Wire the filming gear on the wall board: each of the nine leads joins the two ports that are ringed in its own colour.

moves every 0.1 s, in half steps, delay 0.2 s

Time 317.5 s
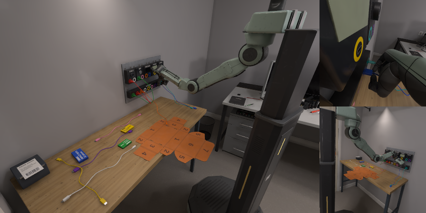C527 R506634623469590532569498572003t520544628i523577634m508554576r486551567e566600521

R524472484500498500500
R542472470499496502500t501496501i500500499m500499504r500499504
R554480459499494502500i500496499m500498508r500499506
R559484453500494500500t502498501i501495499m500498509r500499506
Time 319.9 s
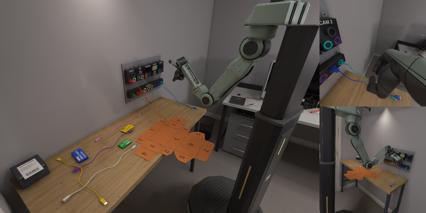C527 R540615598464589528560499580007t522538629i524575631m508553590r486548579e590618504

hold
B499500502
B494500509
B488500519
B483500529
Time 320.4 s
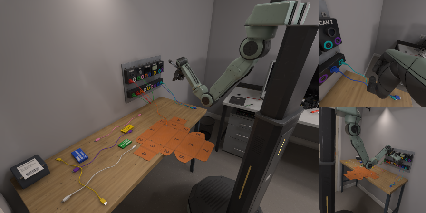C527 R539615597464589527559499580007t522538629i524575631m508553590r486548579e590618503

R500496494 B477499538
R498498496 B472499547
R498500496500498500500 B468498552
B465498557
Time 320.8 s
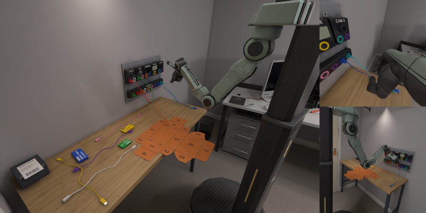C527 R530615580461589524551500586007t522538629i524575631m508553590r486548579e590618489

B463498560
B462498561
B461498563
B461498563
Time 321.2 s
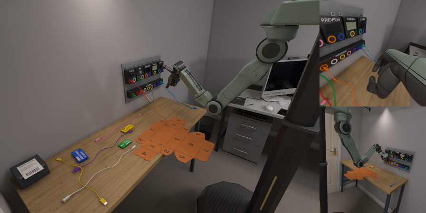C527 R518615546458589516534499594007t522538629i524575631m508553590r486548579e593618468

B463498560
B466498556
B469498550
B473498543
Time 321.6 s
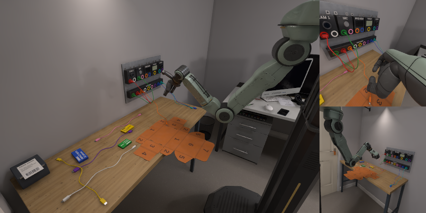C527 R512614509455589508516499599007t522538629i524575631m508553590r486548579e601618446

B478499534
R500500503 B483499525
B489499517
R499502504 B495499508
